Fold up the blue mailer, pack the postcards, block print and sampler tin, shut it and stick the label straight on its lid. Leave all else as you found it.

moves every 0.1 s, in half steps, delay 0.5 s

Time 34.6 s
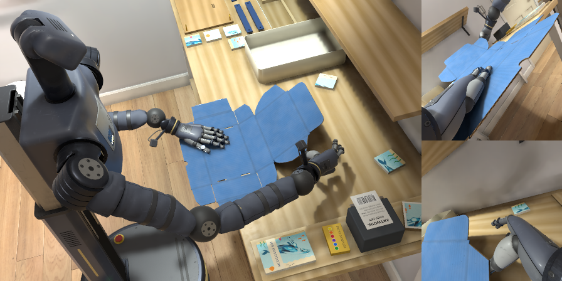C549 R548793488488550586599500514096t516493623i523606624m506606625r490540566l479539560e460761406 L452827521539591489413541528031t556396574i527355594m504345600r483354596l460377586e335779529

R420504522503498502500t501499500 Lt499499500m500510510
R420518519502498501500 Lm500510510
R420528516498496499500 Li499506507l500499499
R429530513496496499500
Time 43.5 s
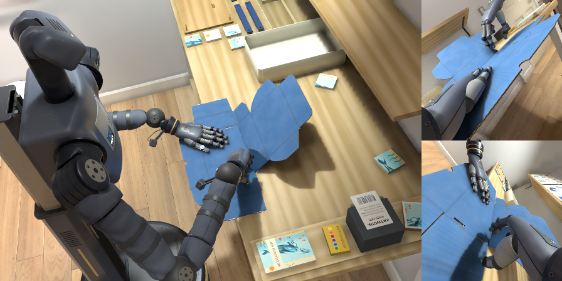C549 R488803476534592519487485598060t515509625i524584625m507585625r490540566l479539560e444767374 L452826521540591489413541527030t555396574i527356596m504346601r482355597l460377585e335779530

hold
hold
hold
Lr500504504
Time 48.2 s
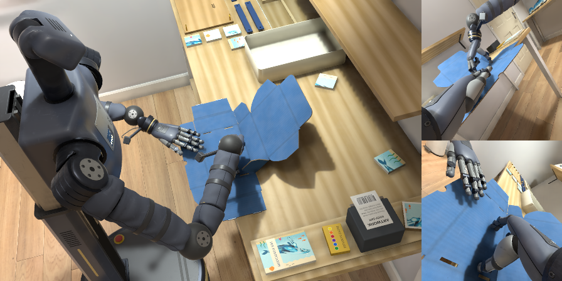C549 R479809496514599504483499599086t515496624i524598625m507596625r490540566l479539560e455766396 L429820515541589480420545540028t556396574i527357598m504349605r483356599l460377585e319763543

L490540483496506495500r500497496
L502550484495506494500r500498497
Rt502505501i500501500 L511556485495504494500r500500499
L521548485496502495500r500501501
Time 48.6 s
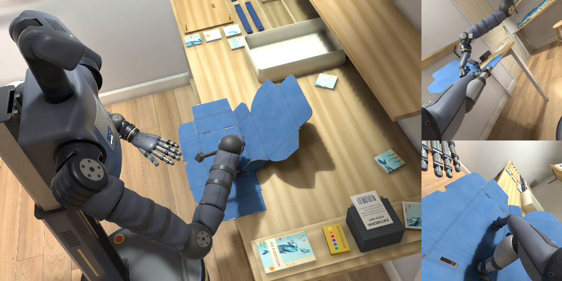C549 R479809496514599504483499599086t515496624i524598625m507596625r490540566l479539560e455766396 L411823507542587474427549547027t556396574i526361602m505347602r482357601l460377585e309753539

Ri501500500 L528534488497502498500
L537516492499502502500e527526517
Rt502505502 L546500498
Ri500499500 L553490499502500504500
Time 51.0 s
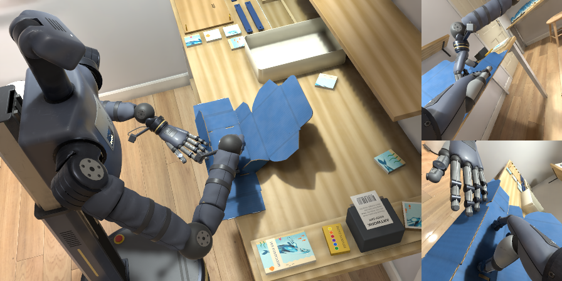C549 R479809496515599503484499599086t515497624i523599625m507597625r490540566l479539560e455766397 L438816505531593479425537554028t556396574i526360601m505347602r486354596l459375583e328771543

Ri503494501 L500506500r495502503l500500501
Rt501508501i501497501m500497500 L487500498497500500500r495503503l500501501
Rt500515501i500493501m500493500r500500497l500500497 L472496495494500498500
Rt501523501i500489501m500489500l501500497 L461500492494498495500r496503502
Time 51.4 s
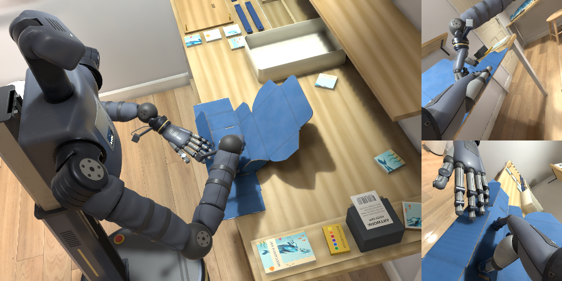C549 R479809496514599504484499599086t515497625i523598626m507597625r490540566l479539560e455766397 L439816505530593480425536555028t556396574i526360601m505347602r483350592l460376583e331773543

Rt501522501m500492500r500500497 L455510490494498495500r497502502e457462508
Rt501517501i501490501m500499500r500500497l501501498 L452518488494500495500r499501501e464460519
Rt501511501i501493501m500504500l501500498 L454524489495500496500
Rt501506500i501495500m500506500r500500497l500500498 L465520497497500498500r502501502
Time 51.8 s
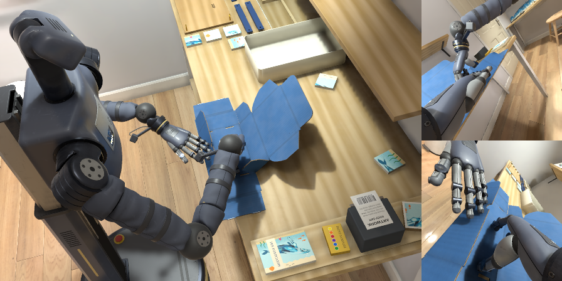C549 R479809496514599504484499599084t515497625i523598626m507595625r490540566l479539559e455766397 L437815505532592479426538555028t556396574i526359601m505347602r481352594l460377585e330772543

Rt501503500i501497500m500505500r500500497l500500498 L478512504498502499500r503501502
Rt501501500m500504500r500501498 L489504512i500501500r503501501
Rt501500500i501498501m500503500l500501499 L496498519502504501500i501497496
Ri501499501r499501501l500500501 L500488534503508500500
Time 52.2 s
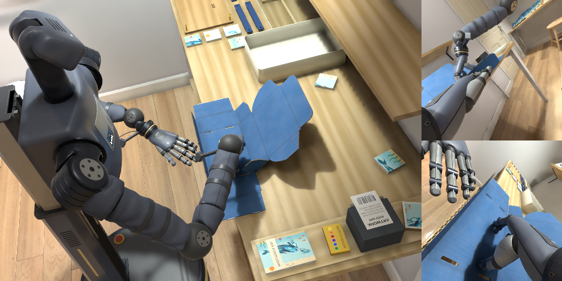C549 R479809496515599503484499599076t514501625i523597625m507587625r490540561l479540556e455766397 L427817502537590475427544553028t556396574i526359601m505347602r479354596l460377585e321764547

Rt501499500m500502500r499500503l500500502 L503478551504510501500e514462559
Rl500500503 L503470574506514502500e511452560
Ri501500500r500500503l500500502 L502462590507518500500i500497496
Rt501499500l501499502 L503456598507518500500i500501500l500501501
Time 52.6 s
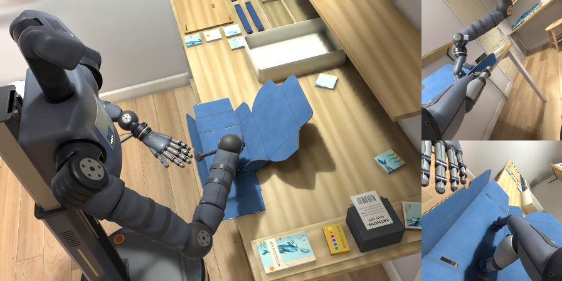C549 R479809496514599503484499599079t514500625i523596625m507593625r491541559l479540554e455766397 L422819503537589473428546553027t556396574i526361603m505347602r482356598l460377585e320758555

Rr500500502 L503456598507518500500i500497496l500499500
Rt502498500 L503456598507520500500
Rr500500501l500500501 L503460591507518500500e499492504
L503470571506512502500e497512490
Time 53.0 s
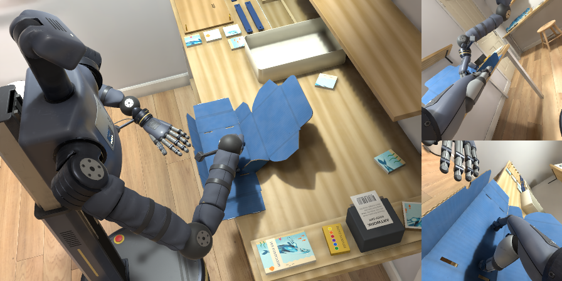C549 R479809496514599504484499599081t514500624i522596626m507596625r490541561l478540556e455766397 L422813516535590474434543561028t556396574i527359601m505347602r482356597l460378585e323750566

Rr500500501 L502480548504508501500i500501500l500501500e499518487
L501492526i500497496e502512494
Le501504498
L504502501
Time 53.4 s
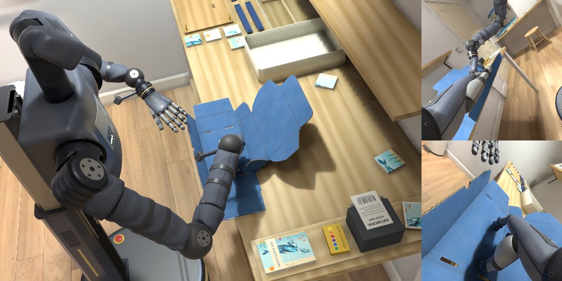C549 R479809497514599504484499599081t514500624i522596626m507596625r490541564l479539558e455766397 L422803537532591474444540573028t556396574i526360601m505347602r482356597l460376585e323740573

hold
hold
Li500501500
L504502501i501497496
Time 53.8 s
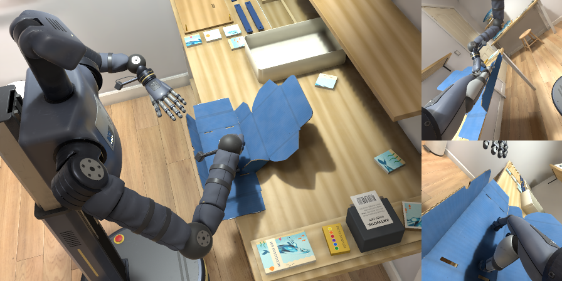C549 R479809497514599504483499599081t514500624i522595626m507596625r490541564l479539558e455766397 L421799546531592474448539576028t556396574i526360602m505347602r482356597l460378585e322743571

L506504502
hold
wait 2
Lt504503501i500499499m500501500
Lt519521513i499508508m500508507r501509509l500502503
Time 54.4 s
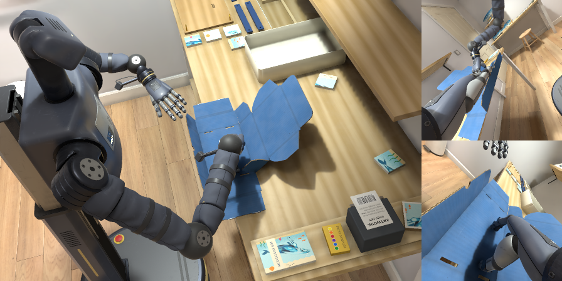C549 R479809497514599504483499599081t514500624i522596626m507596625r490541564l479539558e455766397 L422799546530592475448538576027t556396574i526361602m505347602r482356597l460377585e323743572

Lt520550532i498518516m501518515r503553523l503524517
Lt496577544i498528520m502530518r506593501l512565512
Lt452589537m502532515r507587460l517577481
Lt443568518i499517508m501527508r505547451l513553461
Lt462536503l509517465
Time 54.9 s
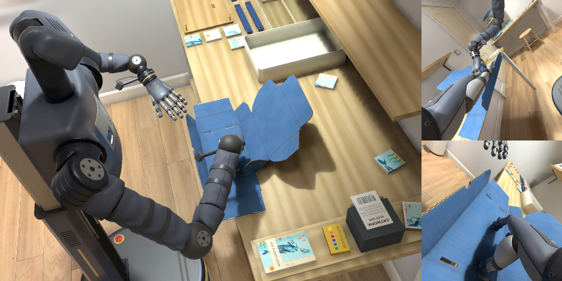C549 R479809497514599504483499599081t514500624i522596626m507596625r490541564l479539558e455766397 L422799546530592475448538576029t558398575i527359601m505348603r482356598l460378585e323743572

Lt486516497r500501492l504501485
Lt492501499i500501500m500503500r500499494l501500494
L504504501503504500500t494490500i500507500m500510500r500499496
L508508506508508499500t496487501i500509500m500512500
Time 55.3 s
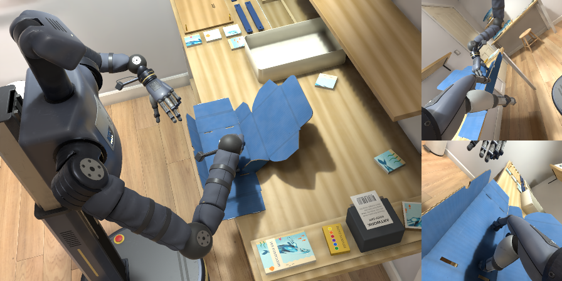C549 R479809497514599504483499599081t514500624i522596626m507596625r490541564l479539558e455766397 L422799546530592475448538576087t546487625i524388622m507383624r489457586l472456585e323743572

L515514511514512498500t499489501m500512500
L519520514522516496500t500494500i500508499m500512500
L521522515526520494500i500508499m500510500
L521524515527520493500t500498498i500503500m500505500
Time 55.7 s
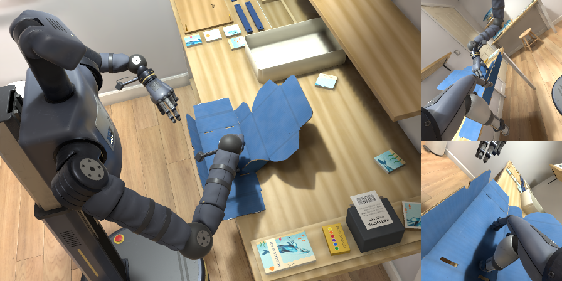C549 R479809497514599504483499599081t514500624i522596626m507596625r490541564l479539558e455766397 L422799546530592475448538576096t517510624i523400626m507394625r490460567l479461560e323743572

L522522514523518495500t500502500i500501500m500502500
L521518512518514496500t500488500i500508500m500508499r500500498l500499498
L527510514511510498500t500496500i500502500m500502500r500500499l500499500
L535504513506504502500
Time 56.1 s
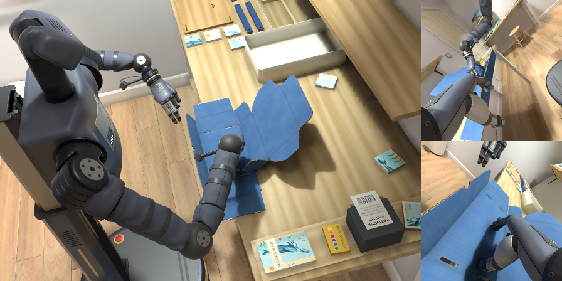C549 R479809497514599504483499599081t514500624i522596626m507596625r490541564l479539558e455766397 L425803549531594484458529586069t516495626i523412626m506411625r490460567l479461560e327743576

L547496514501502506500r500500501l500500501
L556488515499500509500
L560484509497500510500m500499500
L556486498496500512500
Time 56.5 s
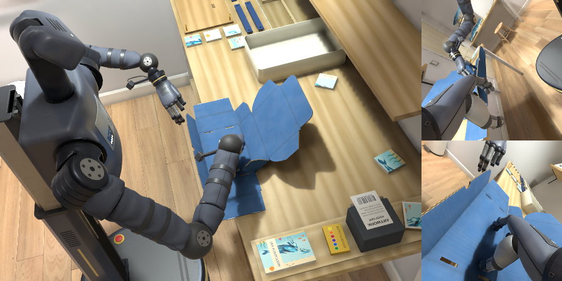C549 R479809497514599504483499599081t514500624i522596626m507596625r490541564l479539558e455766397 L429807552533594495470516594057t515490625i523418625m506418625r490460565l479461559e333742581

L552486486497498510500m499499500
L552486476497498510500
L546490464497500510500
L538494454497500510500
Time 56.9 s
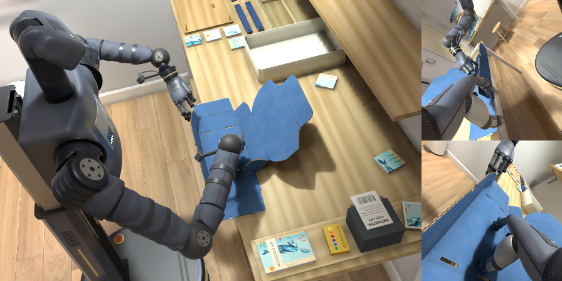C549 R479809497514599504483499599081t514500624i522596626m507596625r490541564l479539558e455766397 L439805555529596495471513595060t515491625i523416626m507416625r490460566l478461560e344742587

L529498447497500510500
L521500444499500509500m500498500
L508506441499500509500
L495514442499500509500m500499500
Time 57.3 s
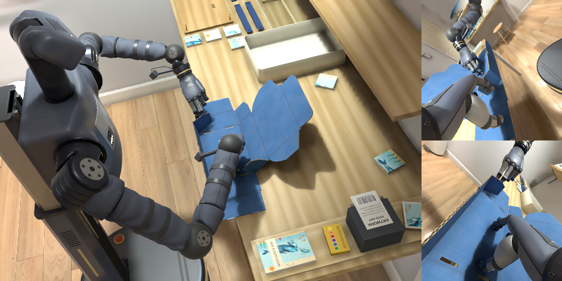C549 R479809497514599504483499599081t514500624i522595626m507596625r490541564l479539558e455766397 L449802551521598493469513594060t515491625i523416626m506416625r490460566l478461560e357745590

L487516449499500509500m500501500
L485516460497500508500i501499500
L493508485498500503500
L511496515500500497500
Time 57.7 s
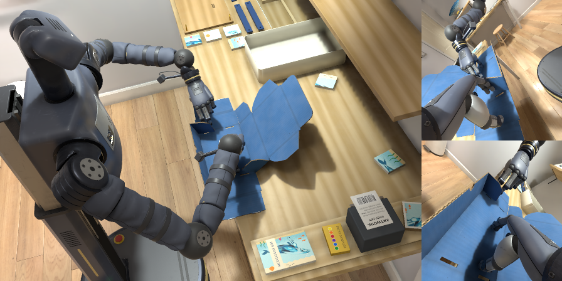C549 R479809497514599504483499599081t514500624i522595626m507596625r490541564l479539558e455766397 L454802540514599492468512594060t515491625i523416626m506415625r490460566l478461560e367751588

L520488541502500494500i500499500
L519486553501500491500
L508490560501500491500
L498494565501500491500
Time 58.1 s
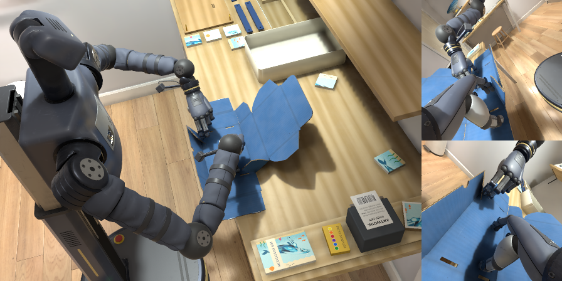C549 R479809497514599504483499599081t514500624i522596626m507596625r490541564l479539558e455766397 L451805530508599491468511594060t515491625i524417626m506415625r490460566l478461560e369756585

L490500562503500492500
L485504551503500492500
L488504533
L497502515
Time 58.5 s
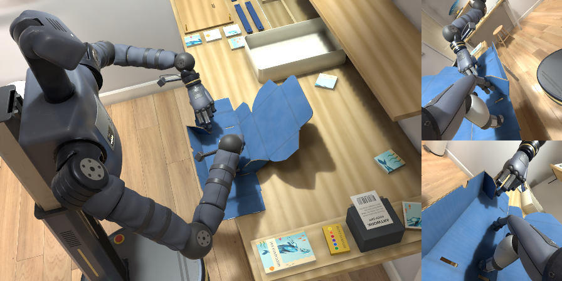C549 R479809497514599504483499599081t514500624i522596626m507596625r490541564l479539558e455766397 L454802539513599492468512594061t515491625i524416626m506415625r490460566l478461560e368753587

hold
hold
hold
L517498514498500503500
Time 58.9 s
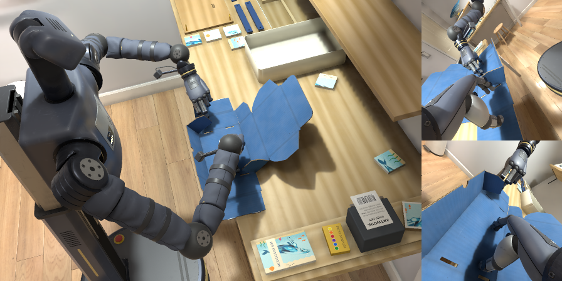C549 R479809497514599504483499599081t514500624i522596626m507596625r490541564l479539558e455766397 L451802551519598493469513594061t515491625i524415626m506415625r490460566l478461560e362746590

L532494531495500506500
L557488548493498510500
L574484558491496513500
L587478557492490511500
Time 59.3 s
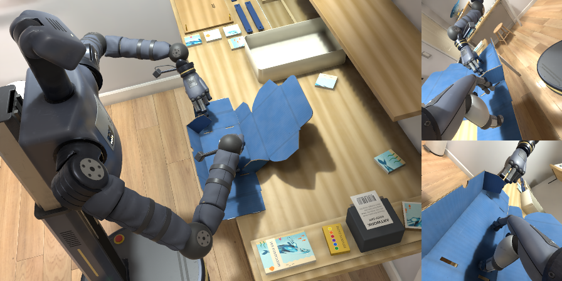C549 R479809497514599504483499599081t514500624i522596626m507596625r490541564l479539558e455766397 L451802552519598493469512594061t515491625i524415626m506415625r490460566l478461560e361745590

L594476548494484508500
L598484536498484506500
L599494527499484504500
L588502519499488504500
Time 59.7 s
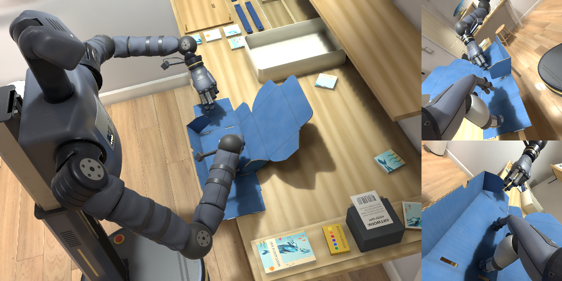C549 R479809497514599504483499599081t514500624i522596626m507596625r490541564l479539558e455766397 L459799559514598489467515593061t515491625i524415626m506415625r490460566l478461560e368748590

L569508510500490503500
L548514502
L532522496502496501500
L519532487
